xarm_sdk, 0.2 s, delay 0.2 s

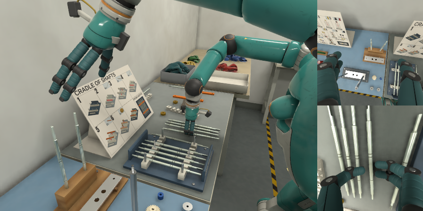R 479 -92 23, 2 -18 -98, -5 98 -18, 19, tips 0 -19 130, 12 18 131, -12 17 131. L 614 406 410, 51 10 -86, 10 -99 -5, 126, tips 0 75 146, 12 -74 146, -12 -74 146. Base. Camera 314 739 554, 33 -84 -43, -93 -37 1
right.set_servo_cartesian([478.5, -91.8, 23.1, -169.7, 0.5, -177.0])
right.set_gripper_position(131)
right.move_thumb(0.0, -18.9, 129.5)
right.move_index(11.5, 17.8, 130.9)
right.move_middle(-11.5, 17.5, 130.9)
left.set_servo_cartesian([613.6, 405.7, 409.5, -176.5, -30.8, 4.0])
left.set_gripper_position(850)
left.move_thumb(0.0, 75.3, 145.5)
left.move_index(11.5, -73.9, 146.2)
left.move_middle(-11.5, -73.9, 146.4)
base.move(0.0, 0.0, 0.0)

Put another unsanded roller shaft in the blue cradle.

right.set_servo_cartesian([478.8, -85.4, 1.1, -170.4, 0.8, -176.9])
right.set_gripper_position(133)
right.move_thumb(0.0, -19.0, 129.6)
right.move_index(11.5, 18.2, 131.1)
right.move_middle(-11.5, 17.9, 131.0)
left.set_servo_cartesian([613.4, 405.6, 409.8, -176.6, -30.8, 4.0])
left.move_thumb(0.0, 74.7, 145.5)
left.move_index(11.5, -73.8, 146.3)
left.move_middle(-11.5, -73.8, 146.5)
base.move(0.0, -0.2, 0.0)
